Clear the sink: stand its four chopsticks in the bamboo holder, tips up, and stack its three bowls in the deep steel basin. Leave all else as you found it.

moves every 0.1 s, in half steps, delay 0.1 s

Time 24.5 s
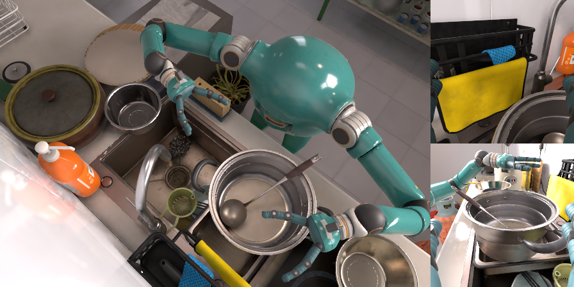C565 R501694361568507427427495431126t500425646i512574647m488574647e451724470 L548690271404506473473503596126t500575645i512426647m488426647e665727300

hold
R500496500 L500496500
R502488501e499506491 L502486501e500488500
R501476502e498506485 L501474502e499476502
R501464502e499496483 L501462502e501464502
R500454500499500502500e499484483 L500454500e499458502
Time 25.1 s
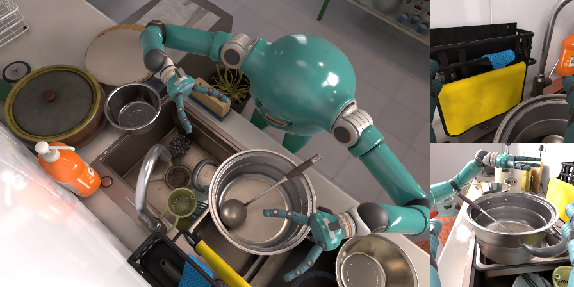C565 R501689361568506427427495431126t500425646i512574647m488574647e451724467 L548684272404506473473503596126t500575645i512426647m488426647e665722300

R500446500e500474481 L500446500499500502500e499450502
R500446500e500470485 L500448500e501448502
R500454500498500499500e503472490 L502454501e501452502
R500456500e504472493 L502456501e501456502
R500454500e502468492 L500452500e501452502
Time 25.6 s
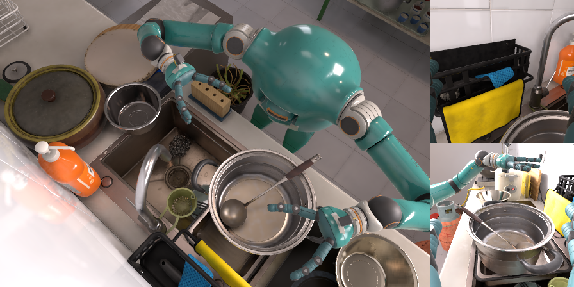C565 R501675361568506427428494431126t500425646i512574647m488574647e451716463 L548671272404505473473504596126t500575645i512426647m488426647e665709301

R500456500e502468492 L500456500498500499500e501454502
R501460502e504470495 L502460501e501458502
R501462502e506470495 L502462501e501462504
R500456500e506466494 L499456502e501454504
R500452500e506462494 L499452502e503450505
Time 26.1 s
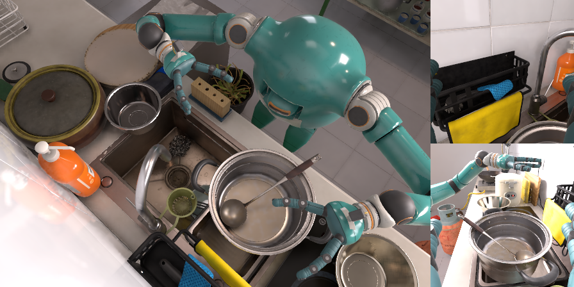C565 R502663362569506427428494431126t500425646i512574647m488574647e452707461 L548659272404505473473505596126t500575645i512426647m488426647e665697301

R500456500499500502500e507466496 L502456501e502454507
R501456502e510466495 L502456501e502454507
R499452502e512464495 L500454500e502450507
R498456499e514464496 L500456500e501452509
R499464498e516468496 L499462498e501458511
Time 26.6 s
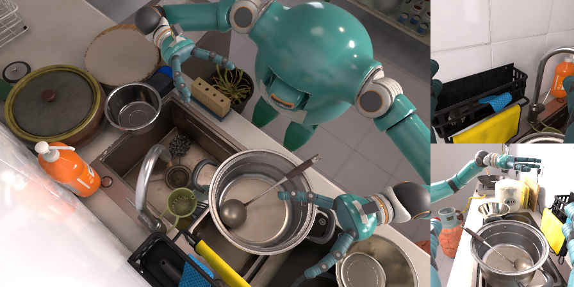C565 R502651362569506428428493431126t500425646i512574647m488574647e455697460 L549646272404505473473505596126t500575645i512426647m488426647e666684303

R499472498501502498500e520474498 L499474498e501464511
R497486495e520486498 L497490495502500499500e501474511
R495498494502500499500e514500494 L495504494
R497504497502500499500e506504494 L495508494502500499500
R499504498
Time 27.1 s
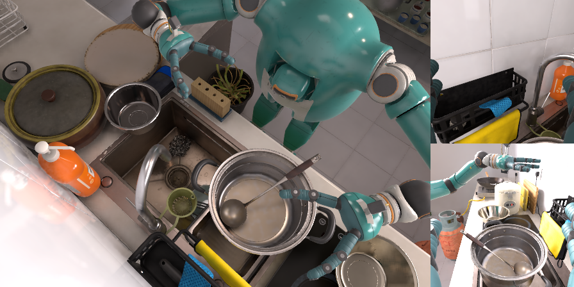C565 R501648361568507427428496431126t500425646i512574647m488574647e459695459 L547644271404506473474503596126t500575645i512426647m488426647e665679305

L501494502
hold
hold
B501499494
B503497479
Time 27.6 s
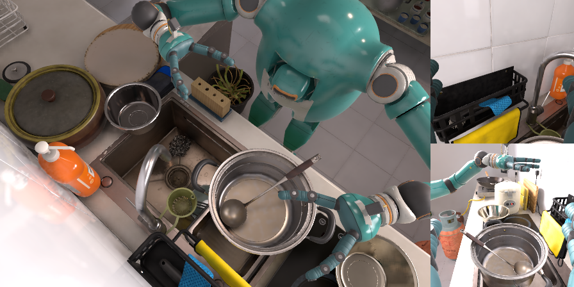C565 R500648361568507427427495432126t500425646i512574647m488574647e459695459 L547644271404506474474503597126t500575645i512426647m488426647e665679305

R499498502 B505494461
B507492447
B508491438
B508491435
B508491438
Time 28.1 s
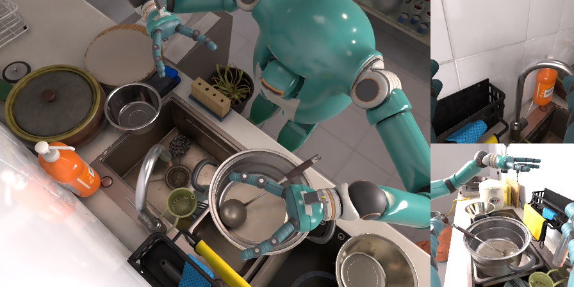C565 R484648380552506415415495447126t500425646i512574647m488574647e463695484 L512644282400506493493503600126t500575645i512426647m488426647e635679293

B507492449
B505495463
B502497481
hold
hold
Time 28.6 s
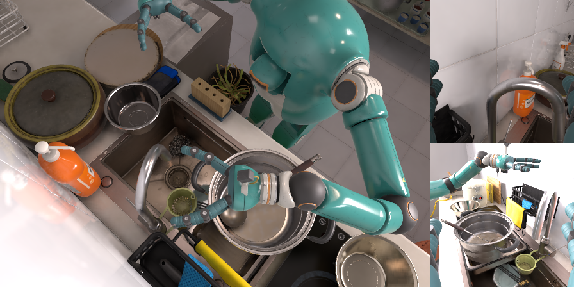C565 R477648392542506410410495457126t500425646i512574647m488574647e468695498 L493644293400506505505503600126t500575645i512426647m488426647e616679288

hold
hold
hold
hold
R502506492503500497500t500501500i500499500m500499500 L500500500
R501514484509502492500t500510500i500490500m500490500 L500500500
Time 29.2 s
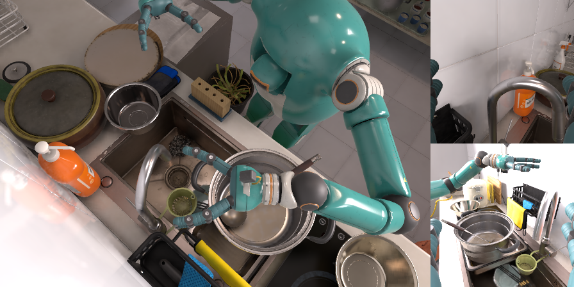C565 R477648392542507410410496457126t500425646i512574647m488574647e467695498 L494644292400506504505503600126t500575645i512426647m488426647e616679288

R501526471515504484500t500512500i500488500m500488500
R504536459523508480500t500511500i500489500m500489500
R504548453526508477500t500508499i500490499m500490499
R505554451528510477500t500506500i500489500m500489500
R503560449530510478500t500506500i500489500m500489500
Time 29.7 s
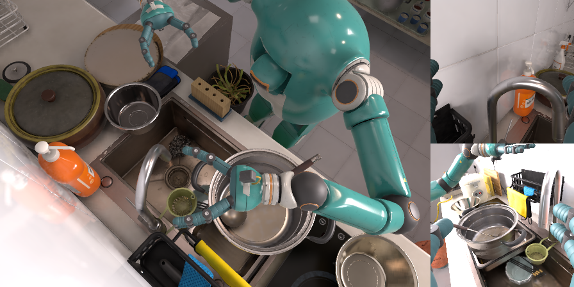C565 R478660381539518410409521465098t500441646i512556647m488556647e465690495 L494644292400506504505503600126t500575645i512426647m488426647e616679288

R503564449529510480500t500506500i500488500m500488500
R503570449531512480500t500507500i500489500m500489500
R505574451531512482500t500508500i500489500m500489500
R505578451532512483500t500508500i500488500m500488500
R505582451532512485500t500509500i500488500m500488500
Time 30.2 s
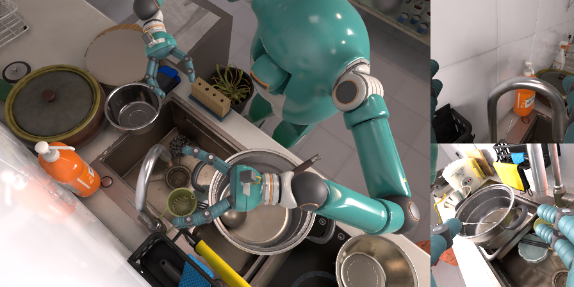C565 R479677368536534413412543481075t500449646i512542647m488542647e461686487 L494644292400506504505503600126t500575645i512426647m488426647e616679288

R504584453532512485500t500509500i500488500m500488500
R504590453532514485500t500509500i500488500m500488500
R506592454532514485500t500510500i500488500m500488500
R507594456533514487500t500512500i500489500m500489500
R510594459533516487500t500512500i500494500m500494500
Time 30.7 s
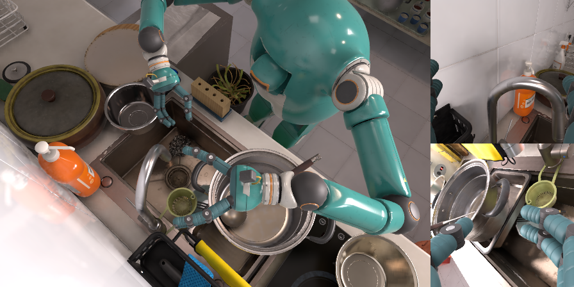C565 R480702356532554422419558506044t500463646i512524647m488524647e460688473 L494644292400506504505503600126t500575645i512426647m488426647e616679288

R512596462533516489500t500513500i500495500m500495500
R512598466533516489500t500512500
R514598469532518491500t500503499i500496499m500496499e507512444
R517596472530520490500t500503500i500499500m500499500e509512442
R518594476530520490500t500503500
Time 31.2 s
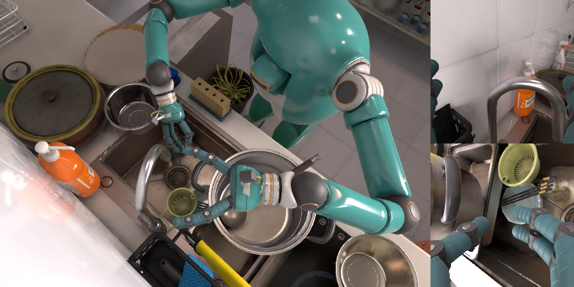C565 R483728347528572437428559536023t500477646i512517647m488517647e461692457 L494644292400506504505503600126t500575645i512426647m488426647e616679288

R521594479531520493500i500501500m500501500
R523592480531520495500
R522592482531520495500
R524594482531520493500
R526596483531520495500
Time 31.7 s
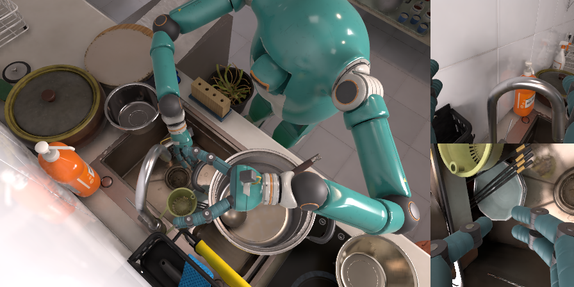C565 R489757341523587457443548567020t500481646i512518647m488518647e468699441 L494644292400506504505503600126t500575645i512426647m488426647e616679288

R526594483526520496500e540524437
R521576486520514498500
R514552488511508499500
R508532494504504499500
R503516497
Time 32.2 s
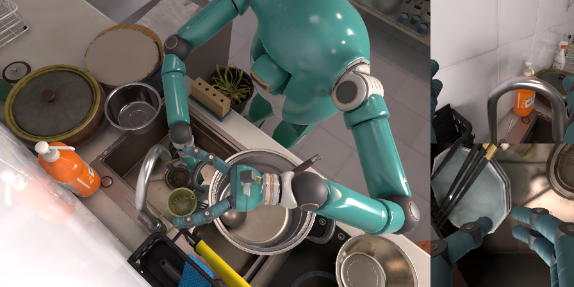C565 R494774338521593469452538579020t500481646i512518647m488518647e477704429 L494644292400506504505503600126t500575645i512426647m488426647e616679288

hold
R501500498500500500500
hold
hold
R497508495499498502500
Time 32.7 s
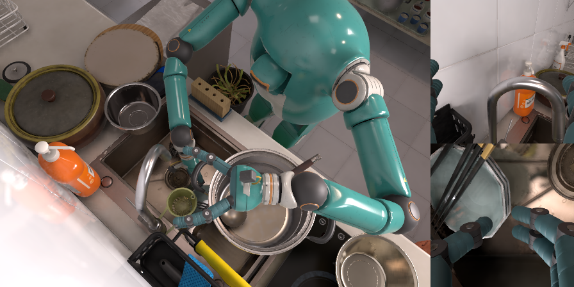C565 R494775338522593469453538580020t500481646i512518647m488518647e477705429 L494644292400506504505503600126t500575645i512426647m488426647e616679288

R496518493499496504500
R497530489496494505500
R498536485496494505500
R500534485497496503500
R504530489
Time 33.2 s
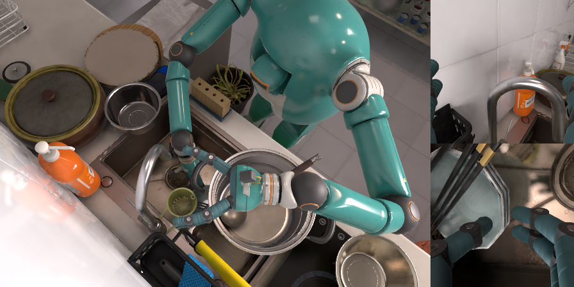C565 R494782335520593468448538577020t500481646i512518647m488518647e481708425 L494644292400506504505503600126t500575645i512426647m488426647e616679288

R503524490499500502500
R502516494
hold
R500502500
Rt500505500i500496500m500496500
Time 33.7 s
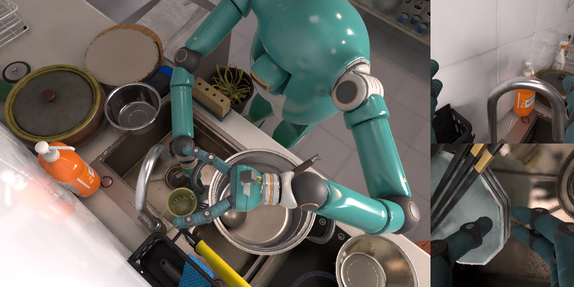C565 R494786333519593468448537576020t500481646i512518647m488518647e484709424 L494644292400506504505503600126t500575645i512426647m488426647e616679288

Rt500506500i500495500m500495500
Rt500506500i500495500m500495500
Rt500506500i500495500m500495500
R500500500t500506500i500495500m500495500
Rt500506500i500499500m500495500
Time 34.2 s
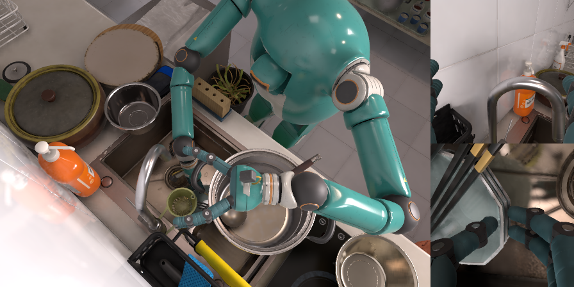C565 R494786333519593468448537576007t500488646i512513647m488512647e484709424 L494644292400506504505503600126t500575645i512426647m488426647e616679288

Rt500506500m500499500
Rt500503498i500496498m500497498
Rt500506496i500492497m500493497
Rt500509494i500488495m500489495
Rt500510495
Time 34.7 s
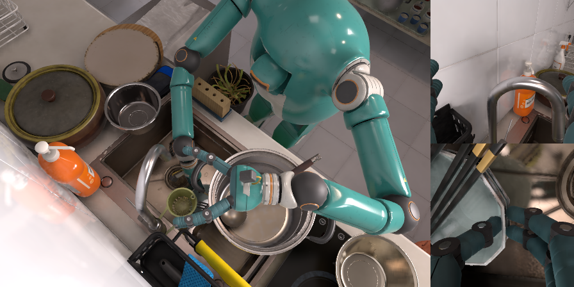C565 R494786333519593468448537577001t500493645i512511646m488510646e484709424 L494644292400506504505503600126t500575645i512426647m488426647e616679288

Rt500510495i500490496
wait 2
R501500504
R498498512
R497498522
R496500532m500492497
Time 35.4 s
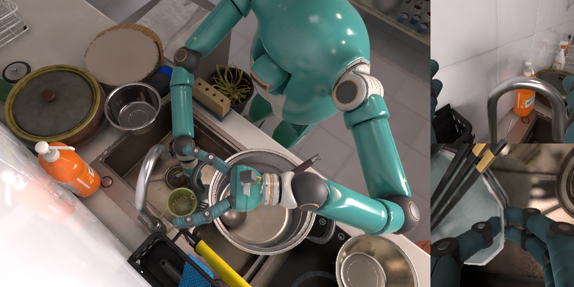C565 R494786335519593468448537576000t500493645i512510646m488508645e482710426 L494644292400506504505503600126t500575645i512426647m488426647e616679288

R494500540t500511495m500494498
R494500546m500495499e470498543
R495500549m500496499e470496543
R494500546
R494500546
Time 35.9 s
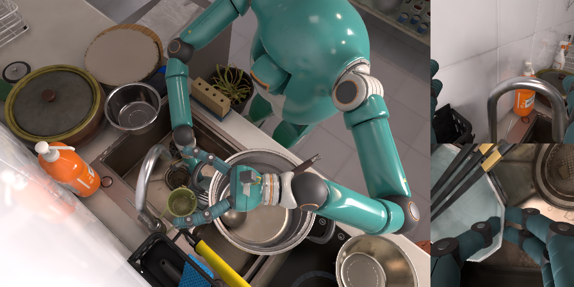C565 R493786346519593468448537577000t500492645i512509646m488506645e475710437 L494644292400506505505503600126t500575645i512426647m488426647e616679288

R496500547
R495500549
R494500546t500513494m500496498
R494500546
R495500544
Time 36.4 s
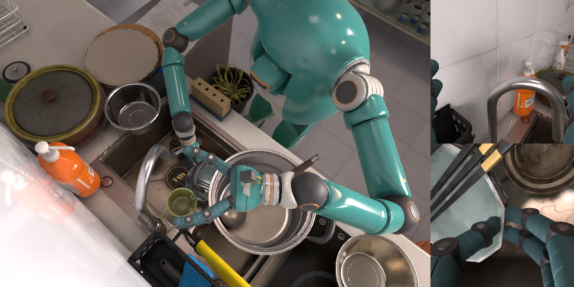C565 R492786358519593467448537577000t500492645i512509646m488506645e471710449 L494644292400506505505503600126t500575645i512426647m488426647e616679288

R495500543
R497500537e488490532
R496498526
R497498516t500509496i500494498m500497499
Rt500503499i500498500m500499500
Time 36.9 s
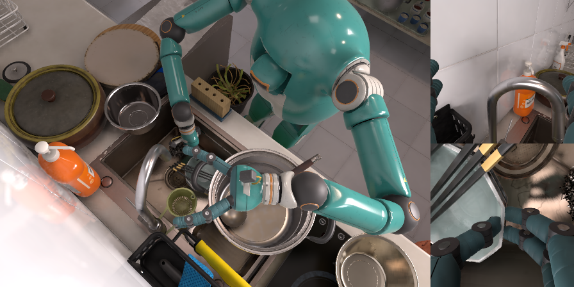C565 R490786367519593468448537577000t500493645i512509646m488507645e469708457 L494644292400506504505503600126t500575645i512426647m488426647e616679288

Rt500499500i500501500m500501500
Rt500498500i500502500m500502500
Rt500497500i500503500m500504500
R500500500t500496499i500504500m500505500
Rt500490499i500509500m500508500
Rt500492500i500506501m500507501
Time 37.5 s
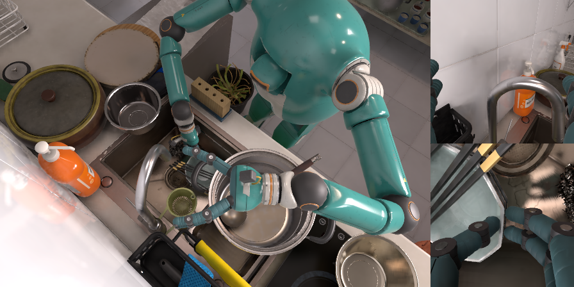C565 R491786368519593468448537576009t500487645i512514646m488512645e468708457 L494644292400506504505503600126t500575645i512426647m488426647e616679288

Rm500506501
hold
hold
hold
R499494502
R496484505500498500500
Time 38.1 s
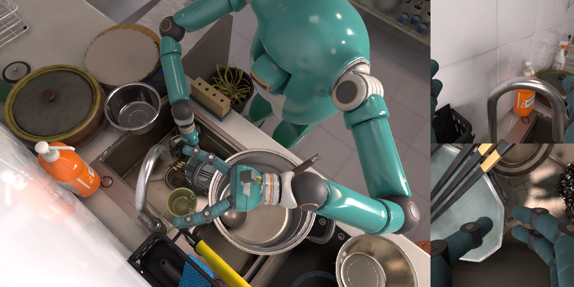C565 R491786368519593468448537576020t500481646i512518647m488517646e468708457 L494644292400506504505503600126t500575645i512426647m488426647e616679288

R491464508499494502500
R491450510499486504500
R493454502498476506500
R498470493500466508500t500503500i500496500m500497500
R500482485499464510500t500503499i500497499m500498500
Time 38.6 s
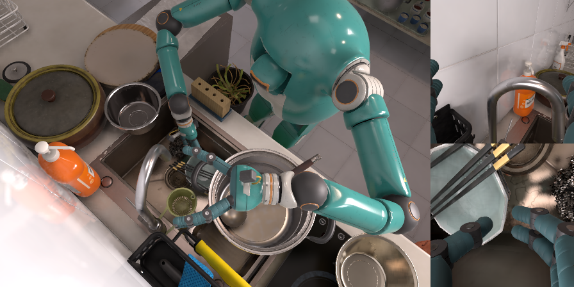C565 R489776369520593469437536568020t500481646i512518647m488517646e465702458 L494644292400506504505503600126t500575645i512426647m488426647e616679288

R501488484499464510500t500503500i500497500m500497500
R501490484498462508500t500503499i500497499
R501490484498462508500t500507498i500494499m500496499
R501492484497464510500t500500501i500499500m500499500e501484469
R501494482497464510500t500498501i500501500e501482469
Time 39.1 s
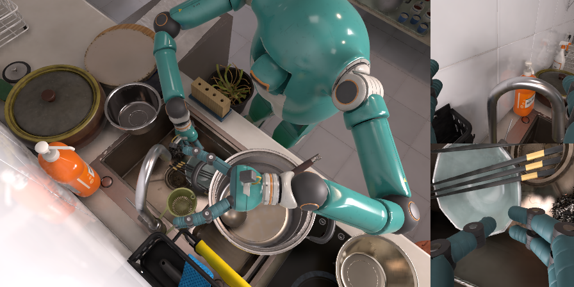C565 R489773365522594475414531542009t500487644i512512646m488514646e465698450 L494644292400506504505503600126t500575645i512426647m488426647e616679288

R501494482499464510500
R501494484499462510500
R498492485497462510500
R499494483497464510500m500501500
R498496485497464510500
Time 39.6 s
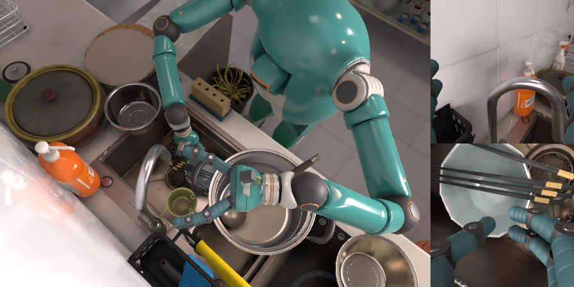C565 R489771360521596481403523509013t500484646i512514646m488514646e466696442 L494644292400506504505503600126t500575645i512426647m488426647e616679288

R499494483497464510500
R498494485497464510500
R500494485499464510500
R498496485499464510500
R499494483497462510500
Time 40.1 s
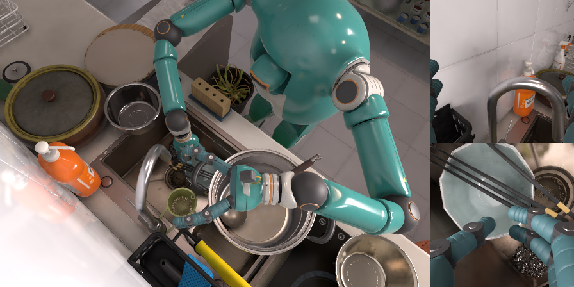C565 R489770356518597486404514476013t500484646i512514646m488514646e468694436 L494644292400506504505503600126t500575645i512426647m488426647e616679288

R499496483498462508500
R496494484497464510500
R498494485497464510500
R498496485497464510500e508486475
R501498484497464510500
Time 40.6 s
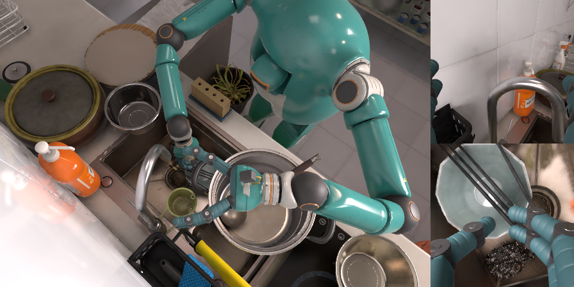C565 R488769352514598489417506444013t500484646i512514646m488515646e471691429 L494644292400506504505503600126t500575645i512426647m488426647e616679288

R499498483497464510500
R499502483499462510500
R500506481499464510500
R502514480498470508500
R503522482498476506500
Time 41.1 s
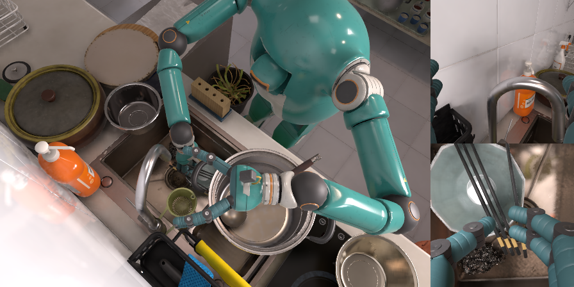C565 R488769347508599492440498420013t500484646i512514646m488515646e474691423 L494644292400506504505503600126t500575645i512426647m488426647e616679288

R502520488499486504500
R502512494
R501506498
R500502500500500500500
hold
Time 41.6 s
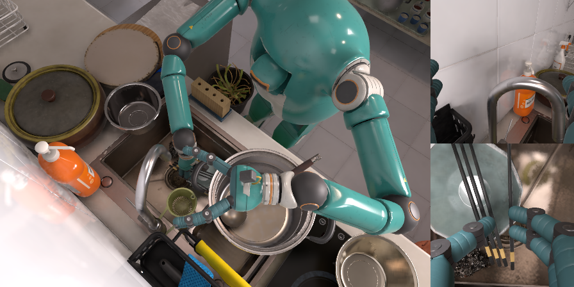C565 R488773345507599492448496415013t500484646i512514646m488515646e477692421 L494644292400506504505503600126t500575645i512426647m488426647e616679288

hold
R500512492t500501500
R503524484
R506534481
R506536481
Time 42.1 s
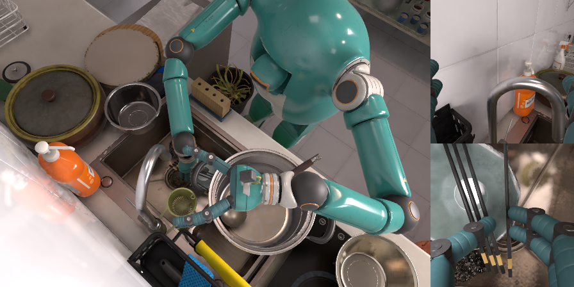C565 R489777343507599492448497415012t500485646i512514646m488515646e480695418 L494644292400506504505503600126t500575645i512426647m488426647e616679288

R504530489
R501518496
R501508502
R504506507
R505504510m500499500
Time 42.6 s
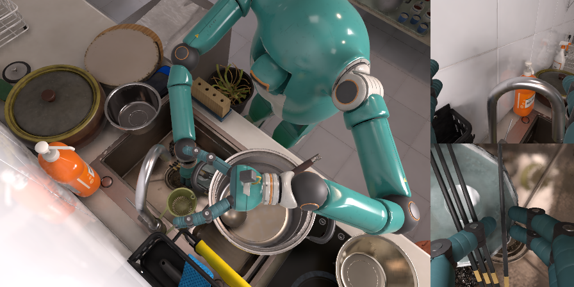C565 R490782342507599491448496415013t500485646i512514646m488516646e483698417 L494644292400506504505503600126t500575645i512426647m488426647e616678288

R505506510
R505508510501500498500m500497500
R507510511m500496500
R507510511m500495500
R506508508
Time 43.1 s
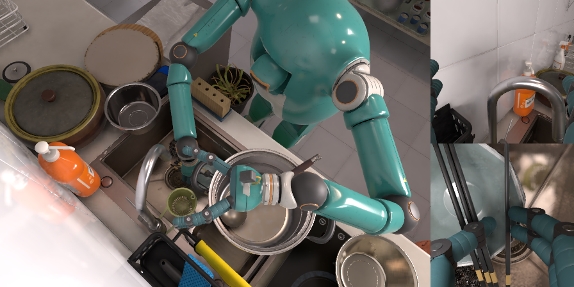C565 R491783344507599491448496415012t500485646i512514646m488514647e481699419 L494644292400506504505503600126t500575645i512426647m488426647e616679288

R501504502m500499500
Rm500501500
Rt500499500
Rt500504500i500497500m500495500
Rt500505500i500496500
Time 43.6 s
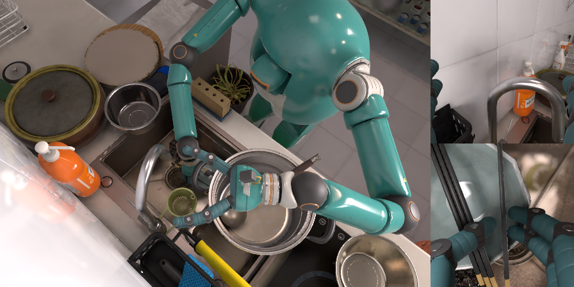C565 R491783344507599492448497415011t500486646i512514646m488513647e481699419 L494644292400506504505503600126t500575645i512426647m488426647e616679288

Rt500505500i500496500
Rt500505500i500496500m500494500
Rt500500499i500496500m500499499
Rt500499499i500495500
Rt500503499i500499500m500496499
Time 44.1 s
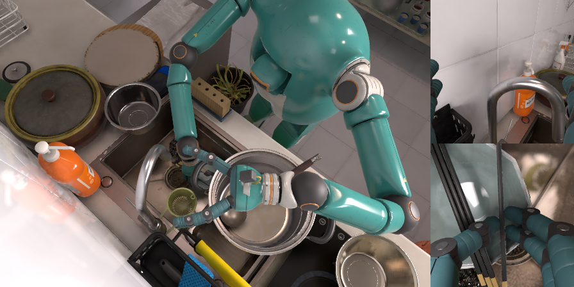C565 R491783344507599492448497415004t500488646i512509647m488509647e481699419 L494644292400506504505503600126t500575645i512426647m488426647e616679288

Rt500509497i500498498m500493498
Rt500513496i500496498m500490497
Rt500513495i500493497m500489496
hold
R500494500t500511495i500491496e494488498
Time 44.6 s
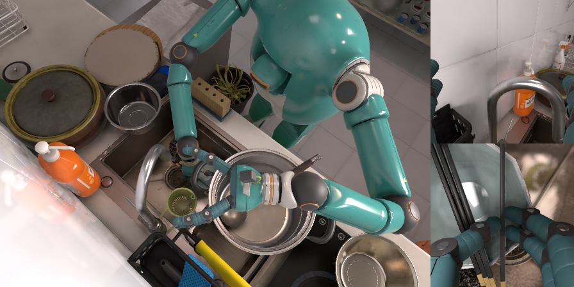C565 R491783344507599492448497415001t500491646i512510647m488508648e481699419 L494644292400506504505503600126t500575645i512426647m488426647e616679288

R500486500e492484500
R500480500
R499480502
hold
R500496500
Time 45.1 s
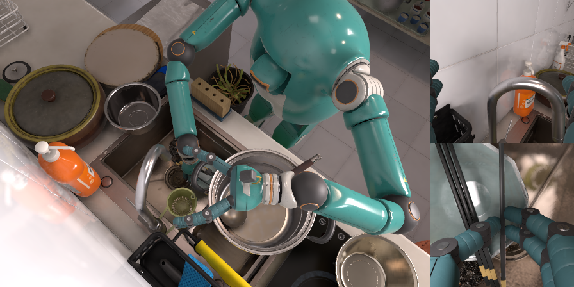C565 R491779344507599491448496415001t500491646i512509646m488508648e479696419 L494644292400506504505503600126t500575645i512426647m488426647e616679288

hold
hold
R497494503499500498500
R491482508495502494500
R483462520487504488500
R480444531481506480500
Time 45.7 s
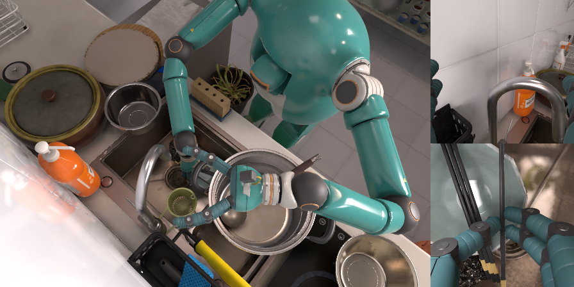C565 R490775346512598487447495416001t500491646i512509646m488508648e475695424 L494644292400506504505503600126t500575645i512426647m488426647e616679288

R483432536479508475500
R491428537477506474500
R498426539475506473500
R505428539475506473500e469492595
R509430540475508471500
